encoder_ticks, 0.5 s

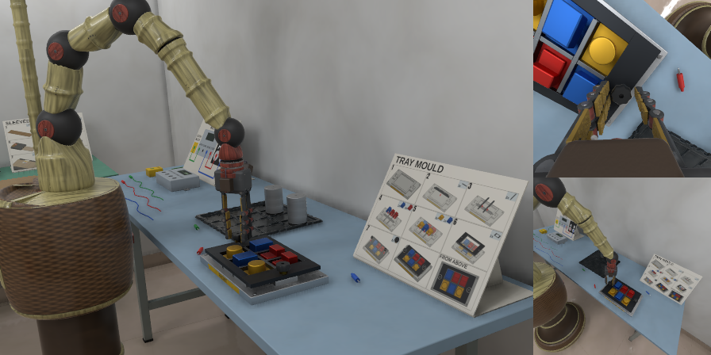R joints 39 17 40 90 -1 32 100, 445 -341 874, -1 -1 -100, -67 74 0, 44. Torso joints 252. Base. Camera -11 -1777 1376, 35 91 -23, 92 -37 -7
2493,2244,2509,3073,2032,2412,3187,44,252,0,0,2048

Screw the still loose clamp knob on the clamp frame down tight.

2492,2251,2501,3073,2033,2416,2452,44,252,0,0,2048
